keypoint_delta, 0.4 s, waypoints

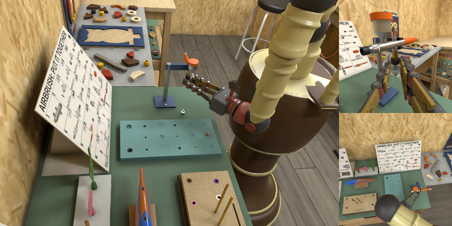R 134 593 809, -74 1 67, 67 1 74, 20. Base. Camera 713, 7 68 73, 100 -10 0

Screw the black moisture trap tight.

R519499526467498434465498470 B500499500
